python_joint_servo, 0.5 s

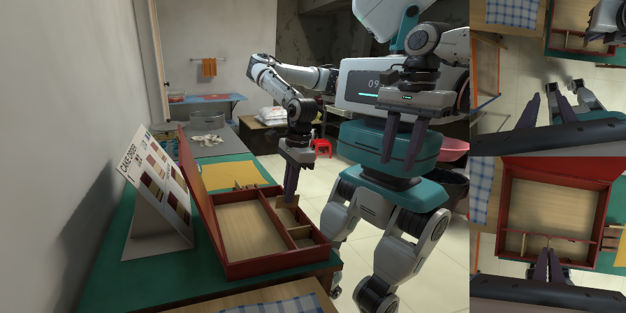R joints 103 15 -110 101 94 -72 99, 428 -27 879, 8 -2 -100, -26 -97 0, 5. L joints 103 47 -74 137 -65 100 -87, 270 160 1028, 0 0 -100, 0 -100 0, 40. Torso joints 347. Base. Camera 844 429 1260, -43 -82 -38, -88 48 -2
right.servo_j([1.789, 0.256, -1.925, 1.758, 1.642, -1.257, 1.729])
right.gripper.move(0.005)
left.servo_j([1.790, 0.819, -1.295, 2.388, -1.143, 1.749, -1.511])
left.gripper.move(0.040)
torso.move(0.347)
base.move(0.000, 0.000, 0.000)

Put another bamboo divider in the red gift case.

right.servo_j([1.746, 0.247, -1.948, 1.757, 1.602, -1.228, 1.749])
right.gripper.move(0.000)
